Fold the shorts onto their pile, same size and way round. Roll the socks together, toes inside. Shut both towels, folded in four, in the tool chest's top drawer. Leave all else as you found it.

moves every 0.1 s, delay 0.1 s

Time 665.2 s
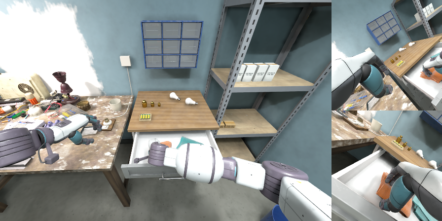C538 R478673360498600509487491599062t521516652i530599654m506598654e594616296 L415609343511591539474541413036t522470653i530414654m506413654e323546218 E500537

R500503504t500501501i499499501m499500501
R501503503498500500500t500491501i500504501m500505502
R501503503t499484500i500511500m500511501
R501503503498500500500t500488500i500513500m500514501
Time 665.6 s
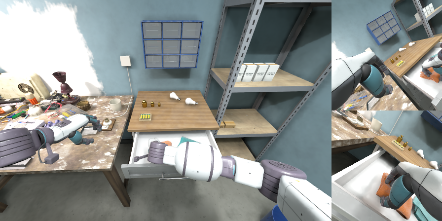C538 R478673361499600508487492599057t522520654i530598655m506597654e593615297 L415609343511591539474541413036t522470653i530414654m506413654e323546218 E500537

R500504504t500493500i500511500m500512501
R500504504i500507500m500509501
R500504504498500499500
R500503503
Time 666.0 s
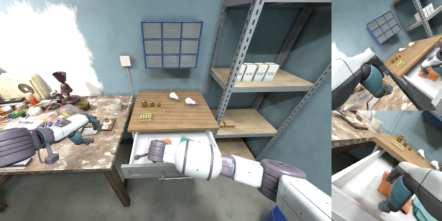C538 R478673363499600507487493599077t521511653i530609655m506608654e593615297 L415609343511591539474541413036t522470653i530414654m506413654e323546218 E500537

R500503503498500500500i501500500m500502501
R500504504i500499500m500500501
R500504504497500500500i500498500
R500504504t500494500i500504500m500506500
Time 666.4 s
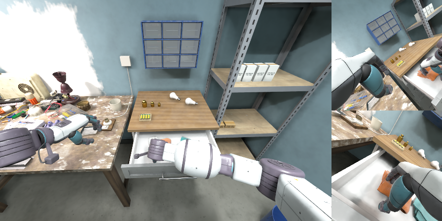C538 R477673364499600507487493599078t521511653i530609654m506609655e592615298 L415609343511591539474541413036t522470653i530414654m506413654e323546218 E500537

R500504504t500491500i500509500m500512500
R500504503t500489500i500513500m500516500
R501504503i500511499m500514500
R501504504i501507499
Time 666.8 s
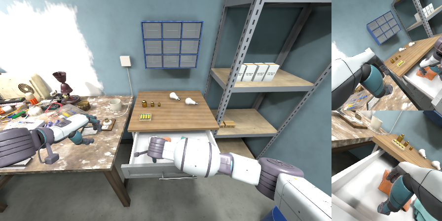C538 R477673365499600505487494599094t521503654i530617655m506617654e591615298 L415609343511591539474541413036t522470653i530414654m506413654e323546218 E500537

R500504504497500500500
R500503503i501500500m500501500
R500503503i500498500m500499500
R500504504i500496501m500498501
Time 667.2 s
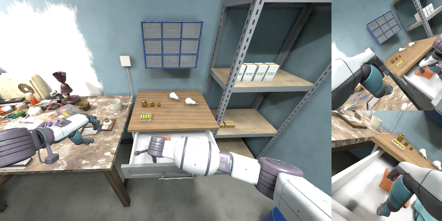C538 R477673366499600504487495599105t521499653i530624654m506624654e591614299 L415609343511591539474541413036t522470653i530414654m506413654e323546218 E500537

R500504504i500496501m500498501e498496504
Ri500496501m500498501
Ri500496501m500498501
Ri500497500
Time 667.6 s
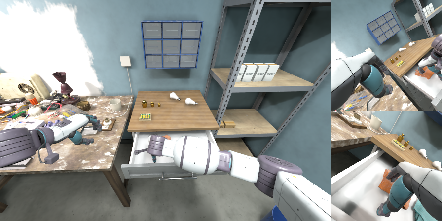C538 R477673368499600505487495599101t521499653i530619654m506620654e590613300 L415609343511591539474541413036t522470653i530414654m506413654e323546218 E500537

Ri500497500m499498500
hold
Ri500497500
R501503500t500501500m500498501
R501497500t500502500i500496500m500498500
R501491500t500506500i500494501m500497500
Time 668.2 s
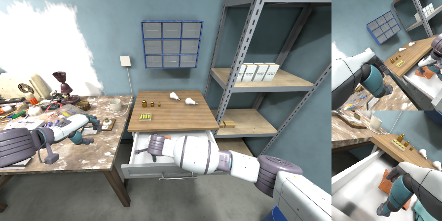C538 R477673368499600505487495599098t521499653i530617654m506618654e591613300 L415609343511591539474541413036t522470653i530414654m506413654e323546218 E500537

R501487500t500499500i500497501m500499500
R500485500t500499500i500501501m500499501
R500485500i500502500
R501484499t500502500i500499500m500498500
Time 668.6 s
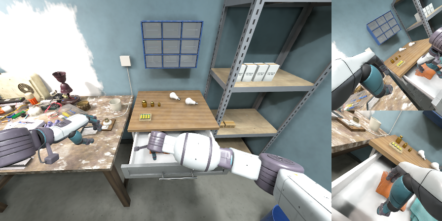C538 R477667368499600503487497599095t521500654i530615655m506616655e591612300 L415609343511591539474541413036t522470653i530414654m506413654e323546217 E500537

R507480496502500500500t500505500i500494500m500494500e510491502
R512476493505500500500t500508500i500491500m500491500e517490498
R515475490506500501500t500503500i500497500m500495500e520492495
R515476490506500501500t500503500i500497500m500495500e520493494
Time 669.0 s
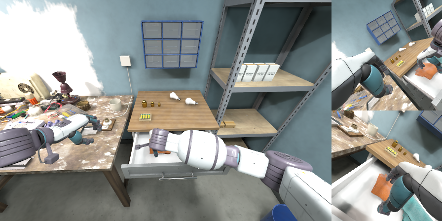C538 R481658365499600508487492599083t521506654i530608655m506609655e595609301 L415609343512591539474541413036t522470653i530414654m506413654e323546217 E500537

R515476491506500500500t500503500i500498500e519493494
R514476491507500500500t500505500i500495500m500495500e519493493
R517482487508500501500t500508500i500493500m500493500e521496489
R520488484508500501500t500510500i500490500m500495500
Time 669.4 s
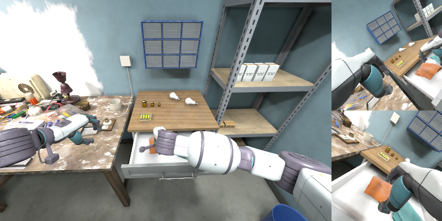C538 R487647362498598519487481597075t521510654i530605655m506605655e604606298 L415609343512591539474541413036t522470653i530414654m506413654e323546217 E500537

R521490483508501501500t500509500i500496500m500495500
R520490483509501501500t500503500i500496500m500494500
R520490483509500501500t500502500i500497500
R520491483509501501500t500499500i500497500m500499500e523497482
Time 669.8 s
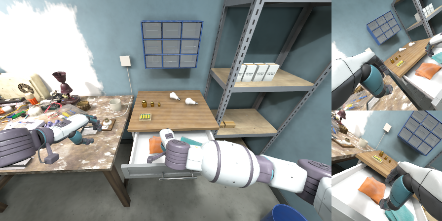C538 R496642355496595532488468594060t522518654i530598655m506598655e614606290 L415609343512591539474541413036t522470653i530414654m506413654e323546217 E500537

R521490483509501501500t500505499i500495499m500499499
R518491485508500501500t500502500i500499500
R511495491504500500500t500503500i500498500m500498500
Rt500499500i500502500m500500501
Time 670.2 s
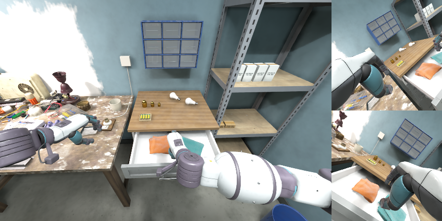C538 R504638348495590543490456589054t522521653i529594655m506596654e625604281 L415609343512591539474541413036t522470653i530414654m506413654e323546218 E500537

hold
Rt500499500
Rm500500499
Rm500498499
R503501491504500500500t500504500i500496500m500495499
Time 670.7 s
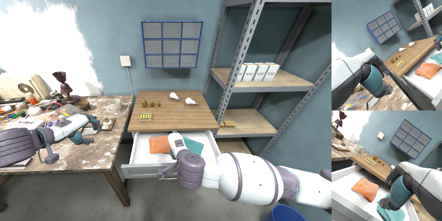C538 R505638348495590543490457589056t522520653i530596655m506596655e625604281 L415609343512591539474541413036t522470653i530414654m506413654e323546217 E500537

R507503478510501501500t500505500i500495500e509509482
R510505469513501502500t500501500i500499500m500501500e512512475
R511504466514501502500t500504500i500498500m500499500e513513472
R511504466514501501500t500501500e511513471
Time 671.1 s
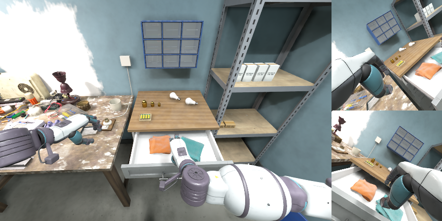C538 R507638341494584554491446584048t522523653i529592655m506592654e628607275 L415609342512591539474541413036t522470653i530414654m506413654e323546217 E500537

R510505467514501501500t500502500m500499500e510512471
R508510469514501501500t500506499i500495500m500498500e507514473
R505518472514501501500t500503500i500497500m500498500e502517475
R503523473515501501500i500499500m500499500e498519476
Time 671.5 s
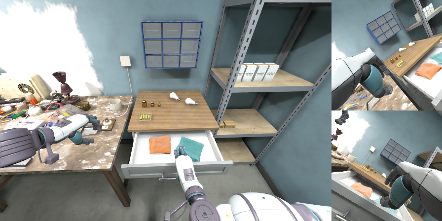C538 R511640328493571570493430571045t522526653i529590655m506591654e632613263 L415609343512591539474541413036t522470653i530414654m506413654e323546217 E500537

R502524473515501501500t500506499i500497499m500498500e496519478
R502525473514500501500t500499500i501500500m500501500e495518480
R502525473514500501500t500503500i500497500m500499500e493517483
R502525479514501501500t499498501i500500501e490517487
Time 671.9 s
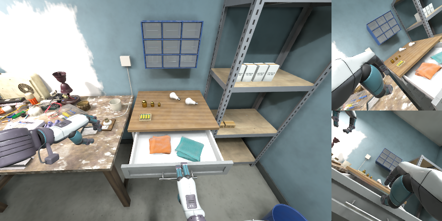C538 R513649317493554584496416554037t522531653i530587654m506589654e631621253 L415609343512591539474541413036t522470653i530414654m506413654e323546217 E500537

R501525488513501501500t500501500m500500501e488516492
R499526494511501501500t500499500i500501500m500498500e486515496
R499526496511501500500m500498500e485515497
R500525496511501500500e484516497
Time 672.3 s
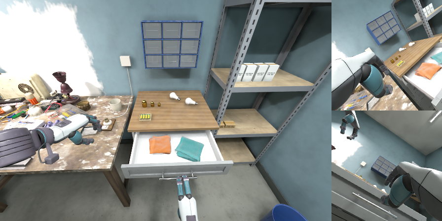C538 R513659311493536593498407536038t522530653i530587655m506589655e627627249 L415609343511591539474541413036t522470653i530414654m506413654e323546218 E500537

R501525496511501501500e484516498
R499526503510501501500e480516501
R497527514509502500500e477515505
R497519515506502500500
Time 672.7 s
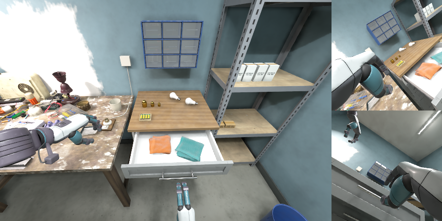C538 R513671311494518598499402518038t522529653i530587655m506588654e616636249 L415609343511591539474541413036t522470653i530414654m506413654e323546218 E500537

R499508508
hold
hold
R500500500500500500500
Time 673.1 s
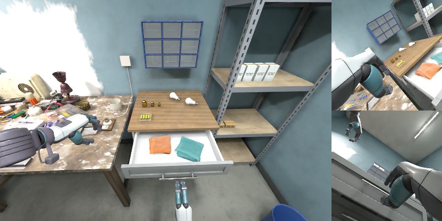C538 R513674314496514599499401514038t522529653i530587655m506587654e614637250 L415609343511591539474541413036t522470653i530414654m506413654e323546217 E500537

R500501506t500503500i500496500m500497500
R499501512i500498500m500499500
R499500515t501510498i500494499m500497499
R500501515t500501500i500498500m500498500
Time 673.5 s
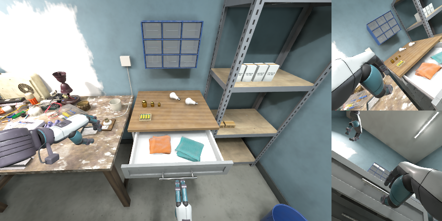C538 R512674317496514599499401514034t522531653i530585655m506586654e614637251 L415609343511591539474541413036t522470653i530414654m506413654e323546217 E500537

R500501515t500504500i500497500
R500500514t500509498i500494498m500497499
R500500508t499498500i500501500m500501500
Rm500500501
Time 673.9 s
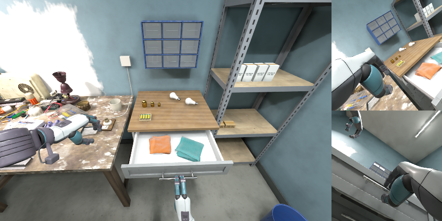C538 R512675323496514599499401514025t522537653i530581654m506584654e613637253 L415609343511591539474541413036t522470653i530414654m506413654e323546217 E500537

R500500500
Rt500499501i500501501
Rt500504501i500496501m500496500
Rt500508500i500492500m500493499
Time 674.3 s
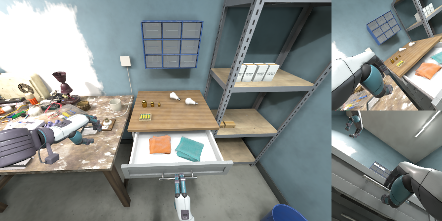C538 R512675324496514599499401514030t521533653i530583654m506584655e613637253 L415609343511591539474541413036t522470653i530414654m506413654e323546218 E500537

Rt500505500i500494500
Rt500505500i500493500m500495500
Rt500503500i500495500m500496500
Rt500504500i500498499m500496500
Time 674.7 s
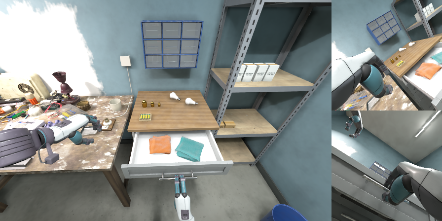C538 R512675324496514599499401514017t521540653i530576655m506577654e613637253 L415609343511591539474541413036t522470653i530414654m506413654e323546217 E500537

Rt500502499i500496498m500500499
Rt501507498i500493498m500499499
Rt501511496i500489497m500497498
Rt502516494i500486495m500495498
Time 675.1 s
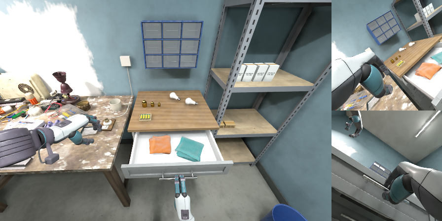C538 R512674324496514599499401514009t522545652i530574655m506575654e613637253 L415609343511591539474541413036t522470653i530414654m506413654e323546217 E500537

Rt502516494i499485495m500494498
Rt502516494i499484494m500494498
hold
Rt502515495i500485495
Rt501514495i500486495
Rt502515495i500485495
Rt502517494i499484494
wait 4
R500501502e499499504
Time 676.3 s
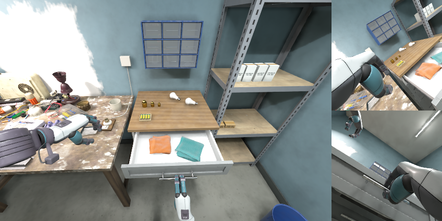C538 R512674324496514599499401514006t522547652i529573655m506574654e613637253 L415609343511591539474541413036t522470653i530414654m506413654e323546218 E500537

R500501505e499499506
R500501508e499499504
R500501510e498499504
R500501516
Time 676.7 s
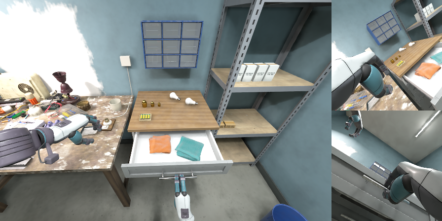C538 R512674326495514599499401514006t522547652i529573655m506574654e613636255 L415609343511591539474541413036t522470653i530414654m506413654e323546218 E500537

R499501523
R499501528
R499501528
R499501527e494497512
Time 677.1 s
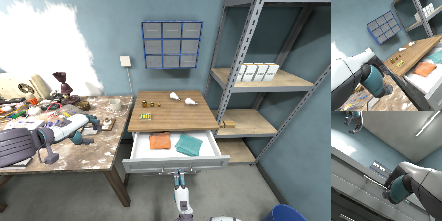C538 R512674334495513599499401513006t522547652i529573655m506574654e611636258 L415609343511591539474541413036t522470653i530414654m506413654e323546218 E500537

R499501526e494497513
R499501527e494498512
R499501527e494498510
R499502527e493498510
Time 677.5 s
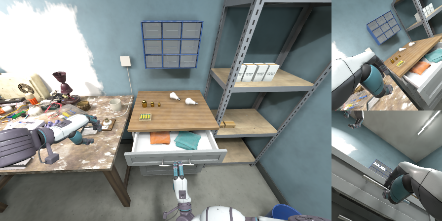C538 R511674344495513599499401513006t522547652i529573655m506574654e609635263 L415609343511591539474541413036t522470653i530414654m506413654e323546218 E500537

R499502526e493498511
R499502526
R499502526
R499502527
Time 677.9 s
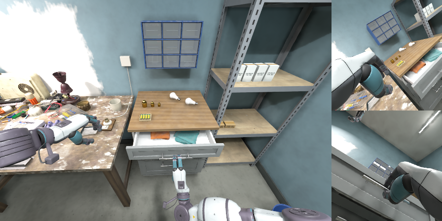C538 R511674355495513599499401513006t521547652i529573655m506574654e606634267 L415609343511591539474541413036t522470653i530414654m506413654e323546218 E500537

R499502527
R499502527
R499502526e491496512
R499502526e491496513
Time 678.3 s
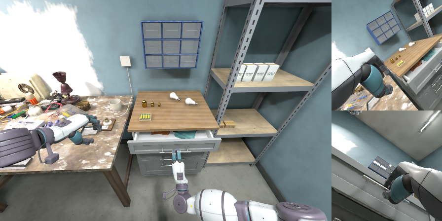C538 R510674366495513599499401513006t521547652i529573655m506574654e602634271 L415609343511591539474541413036t522470653i530414654m506413654e323546218 E500537

R499502527e491497512
R499502527
R499502526
R500502520
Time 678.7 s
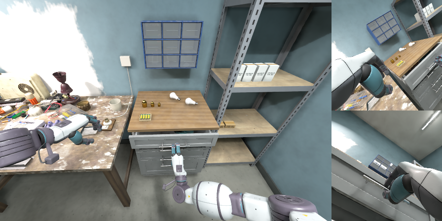C538 R510674376495513599499401513006t521547652i529573655m506574654e598632276 L415609343511591539474541413036t522470653i530414654m506413654e323546218 E500537

R500502514
R500502510
R500502510
R500502511
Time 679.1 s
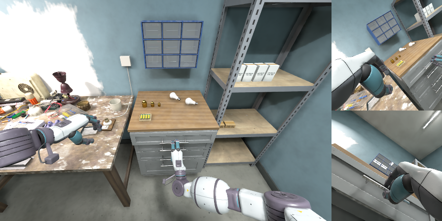C538 R510674383495513599499401513006t522547652i529573655m506574654e596632278 L415609343511591539474541413036t522470653i530414654m506413654e323546218 E500537

R500502511t501516494
R500502508
hold
hold
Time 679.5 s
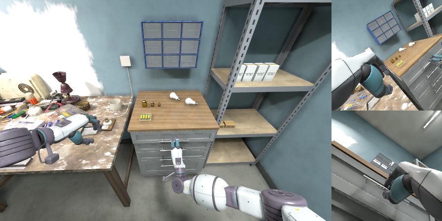C538 R510674387495513599499401513006t521547652i529573655m506574654e594632279 L415609343511591539474541413036t522470653i530414654m506413654e323546218 E500537

hold
R500502501
R500502503
R500502503
R500502503
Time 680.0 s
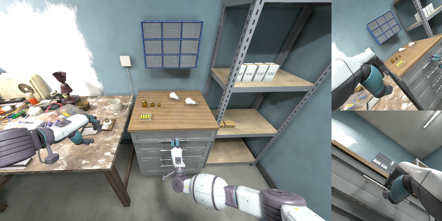C538 R510674387495513599499401513006t521547652i529573655m506574654e594632280 L415609343511591539474541413036t522470653i530414654m506413654e323546218 E500537

R500502502
R500501502
R500501501
R501501500
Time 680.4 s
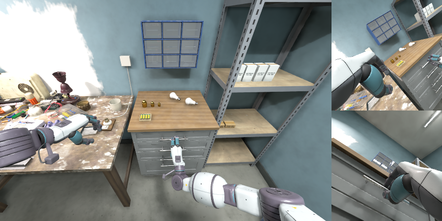C538 R510674389495513599500401513006t521547652i529573655m506574654e593632280 L415609342511591539474541413036t522470653i530414654m506413654e323546217 E500537

R501501500
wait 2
R500501501
R500501502
hold
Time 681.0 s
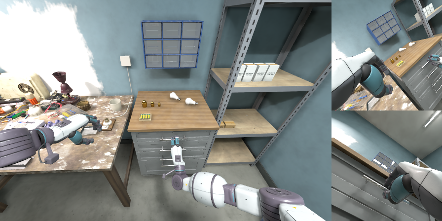C538 R510674390495513599499401513006t521547652i529573655m506574654e593632280 L415609343511591539474541413036t522470653i530414654m506413654e323546218 E500537

hold
Rt500508498i500491498m500497499
Rt500501500i500499500m500499500
Rt500499500i500501500m500501500
hold
Rt500499499i500501499m500501499
Rt500499500m500501500
Rt500495500i500505500m500505500
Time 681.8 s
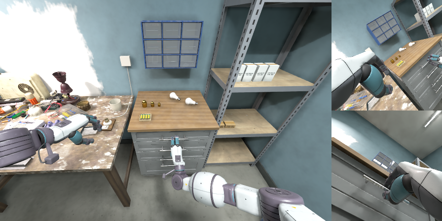C538 R510674390495514599499401514010t521545652i529575655m506575654e592632280 L415609343511591539474541413036t522470653i530414654m506413654e323546217 E500537

Rt500490501i500510500m500510501
Rt500487501i500512500m500511500
Rt500490501i500507500m500506500
Rt500494501m500502500
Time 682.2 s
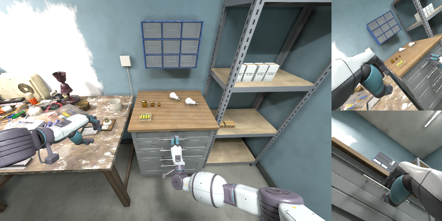C538 R510674390495514599499401514028t521536652i529584655m505584654e592632280 L415609343511591539474541413036t522470653i530414654m506413654e323546217 E500537

hold
hold
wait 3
R500500499
hold
